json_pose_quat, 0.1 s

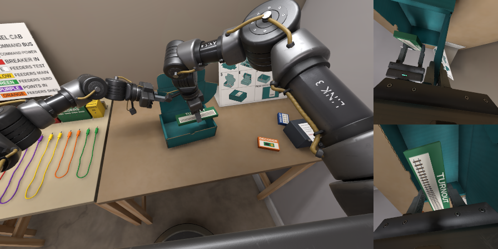R 584 -102 116, 5 -24 -97, 98 20 0, 54. L 648 18 166, 15 -90 -42, 99 17 1, 9. Base. Camera 126 -8 611, 63 -7 -77, -11 -99 0
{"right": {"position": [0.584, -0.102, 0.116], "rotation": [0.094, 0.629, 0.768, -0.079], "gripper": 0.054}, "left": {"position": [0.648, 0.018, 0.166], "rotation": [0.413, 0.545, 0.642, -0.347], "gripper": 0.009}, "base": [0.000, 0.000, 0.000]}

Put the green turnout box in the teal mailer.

{"right": {"position": [0.584, -0.071, 0.074], "rotation": [0.094, 0.627, 0.769, -0.077], "gripper": 0.044}, "left": {"position": [0.648, 0.017, 0.165], "rotation": [0.411, 0.545, 0.644, -0.346], "gripper": 0.004}}
